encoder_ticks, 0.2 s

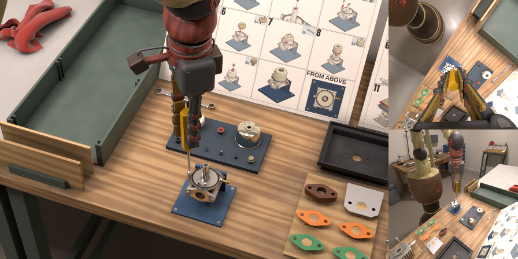R joints 15 8 29 96 -1 47 43, 550 -144 173, 0 -1 -100, 85 53 0, 21. Torso joints 246. Base. Camera -183 -324 947, 68 16 -71, 25 -97 2
2223,2144,2374,3136,2042,2580,2536,21,246,0,0,2048

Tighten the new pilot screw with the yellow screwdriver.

2225,2144,2375,3135,2046,2580,2872,12,246,0,0,2048
